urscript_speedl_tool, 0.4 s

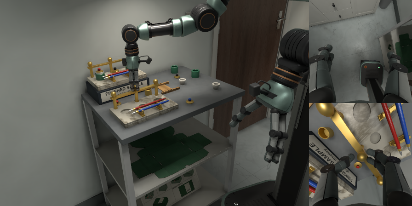R -114 431 1006, 0 100 1, 3 1 -100, 29, tips 0 -23 146, 12 22 147, -12 23 147. L 218 362 482, -40 91 -12, -30 0 96, 126, tips 0 75 145, 12 -74 147, -12 -74 147. Base. Camera 534, -3 46 89, 100 6 0

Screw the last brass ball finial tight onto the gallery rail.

speedl(in_tool([-0.003, 0.002, 0.000, -0.01, -0.01, -2.09]), a=5) # right
rq_move(219) # right
set_thumb([0.000, 0.013, 0.000]) # right
set_index([0.000, -0.014, 0.000]) # right
set_middle([0.000, -0.015, 0.000]) # right
speedl(in_tool([0.000, 0.000, 0.000, 0.00, 0.00, 0.00]), a=5) # left
rq_move(0) # left
set_thumb([0.000, 0.000, 0.000]) # left
set_index([0.000, 0.000, 0.000]) # left
set_middle([0.000, 0.000, 0.000]) # left
set_base([0.000, 0.000, 0.000])
